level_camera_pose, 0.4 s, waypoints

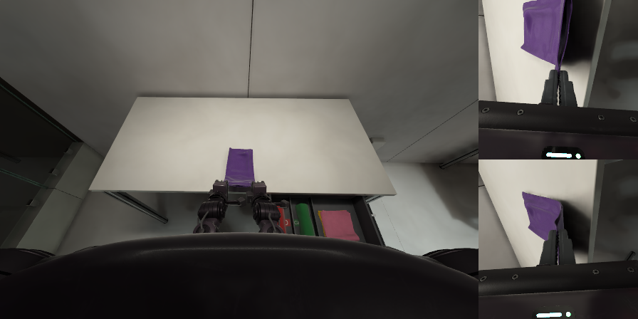R 62 668 278, -11 68 73, -2 73 -68, 3. L -57 667 282, 13 68 72, -1 73 -68, 3. Base. Head 0 58. Camera 1641, 0 85 53, 100 0 0
R515667320489568573498573432003 L486667320513568572499573432003 B500500500 E500500

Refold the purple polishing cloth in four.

R516655323489576564498564423003 L486655324514577563498563423003
